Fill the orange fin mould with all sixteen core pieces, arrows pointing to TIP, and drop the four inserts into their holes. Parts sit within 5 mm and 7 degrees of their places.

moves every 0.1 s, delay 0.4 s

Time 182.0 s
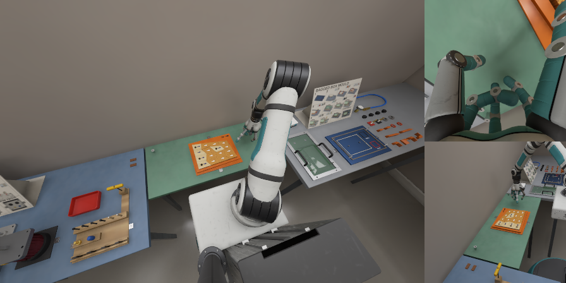C556 R566702396499600491476508597044t500459647i612463629m515520647r486519647l520507593e549561338

R529507503
R517507502501499499500
R506504501
R501500499
hold
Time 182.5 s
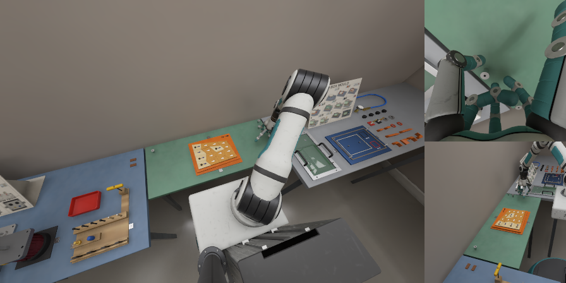C556 R598704400500600499470500596044t500459647i612463629m515520647r486519647l520507593e566569338

hold
hold
hold
R499499499
hold
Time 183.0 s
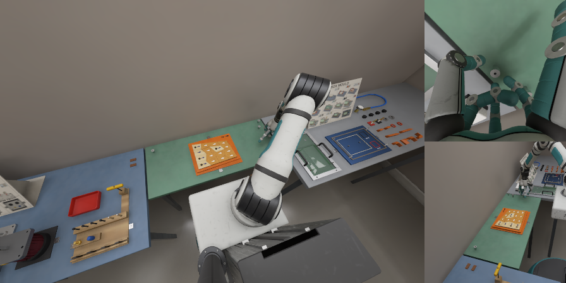C556 R601706401500600500470500595044t500459647i612463629m515520647r486519647l520507593e567570338

hold
R499498499t500512501
hold
R499499499t500513500
Rt500508499
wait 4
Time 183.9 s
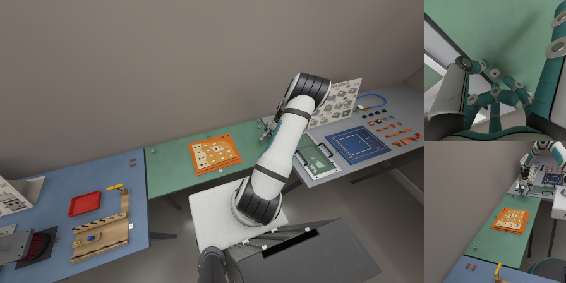C556 R601706401500600500470500595036t500471648i612463629m515520647r486519647l520507593e567570338

hold
R500504500
R501509501
R501512501
R501511500
R500507499
hold
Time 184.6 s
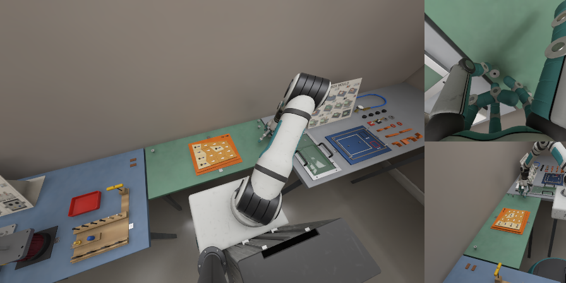C556 R601707401500600500470500595033t500476647i612463629m515520647r486519647l520507593e567572339

hold
hold
Rt500508500m496495500r504495500
hold
Rm496495500r504495500
Rm497496500
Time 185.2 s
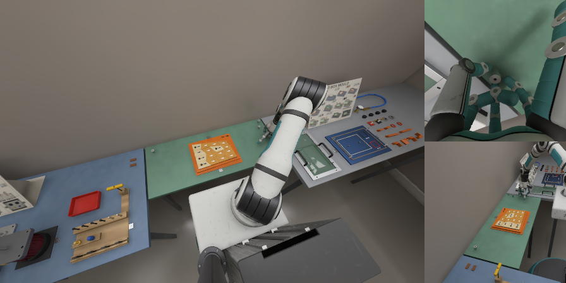C556 R601711401500600500470500595033t500476647i612463629m515520647r486519647l520507593e568574340

hold
Rt500501499r502498499
Rt500502499m498498499r503497498
Rt500503499m498497499r504496498
Rt500504498m498496498r504495497
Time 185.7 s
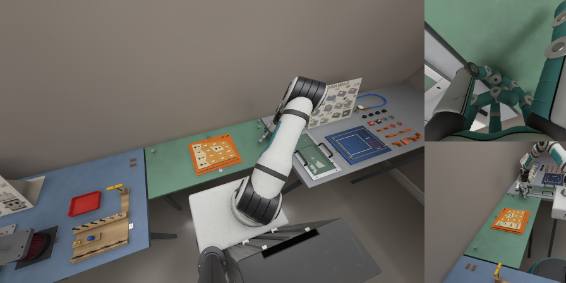C556 R601711401500600500470500595019t500483647i612463629m510514647r489514647l520507593e568574340

Rm497496497
Rt500505498r503495497
Rm496497497
R499498499
R499493499
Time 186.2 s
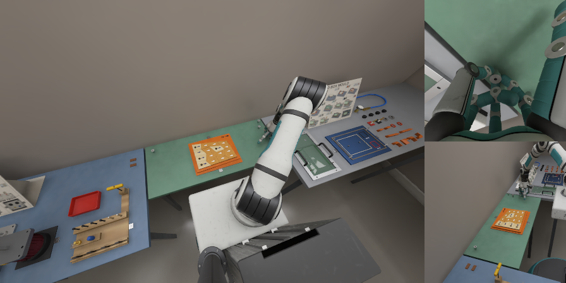C556 R601711401500600500470500595017t500483647i612463629m510513647r491513647l520507593e568574340

R498486498
R492477495
R483473491
R469478485
R457487479
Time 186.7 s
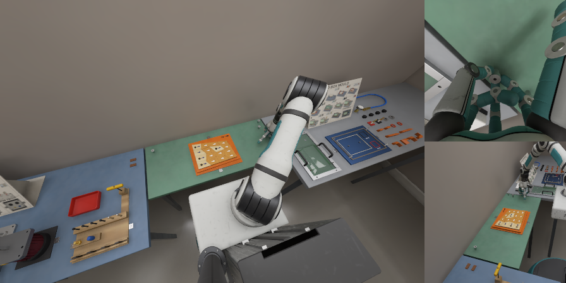C556 R601710401500600500470500595016t500483647i612463629m509513646r491513646l520507593e568573340

R449494475
R445497474
R444499473500500501500
R444499473
R444499473
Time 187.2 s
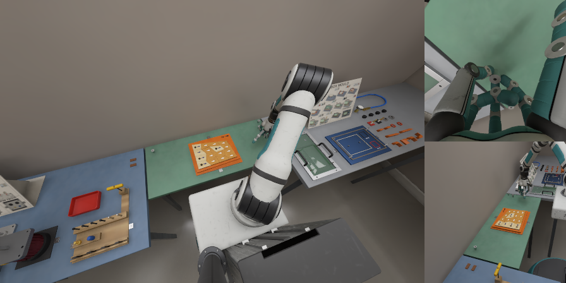C556 R586700394501600500470500595016t500483647i612464629m509513646r491513646l520507593e560561334

R444499473
R445500473
R445500473
R445499473
R445499473
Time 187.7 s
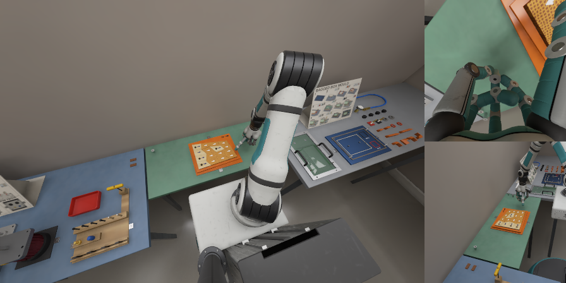C556 R555700380500600500470500595016t500483647i612463629m509513646r491513646l520507593e545551329

R445499473
R445499474
R445499474
R445499474
R445500474
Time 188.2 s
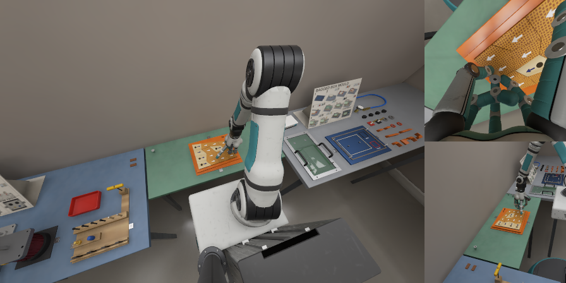C556 R522700364501600500470500595016t500483647i612464629m509513646r491513646l520507593e526544322

R447502475
R454503478
R463504483
R475506489
R485507494
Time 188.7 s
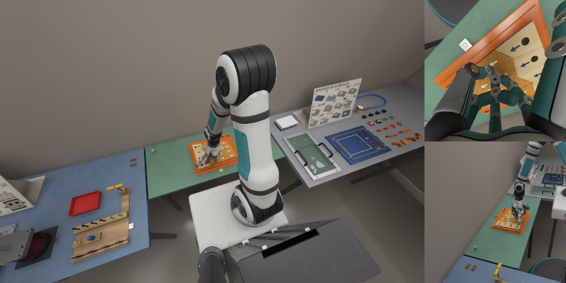C556 R492700350501600500470500595016t500483647i612463629m509513646r491513646l520507593e510543315

R494504497
hold
R501499499
hold
hold
